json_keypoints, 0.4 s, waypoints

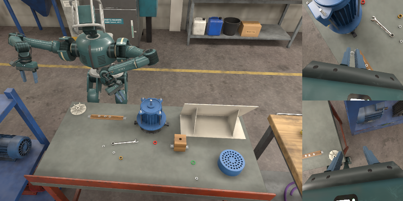R 415 -311 1088, 27 -6 -96, -1 -100 6, 62. L 395 249 941, 18 45 -88, 70 -68 -20, 15. Base. Camera 1319 532 1839, -72 -7 -69, -8 100 -1
{"right": {"points": [382.5, -303.9, 1203.3, 415.3, -270.3, 1085.4, 414.4, -352.6, 1090.6]}, "left": {"points": [373.3, 195.5, 1046.5, 407.5, 237.2, 937.9, 383.2, 260.8, 944.8]}, "base": [0.0, 0.0, 0.000]}

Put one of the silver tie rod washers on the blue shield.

{"right": {"points": [382.5, -303.9, 1203.3, 415.3, -270.5, 1085.4, 414.4, -352.7, 1090.7]}, "left": {"points": [352.6, 273.2, 1085.2, 391.7, 343.6, 995.7, 373.8, 352.4, 997.0]}, "base": [0.0, 0.1, 0.000]}
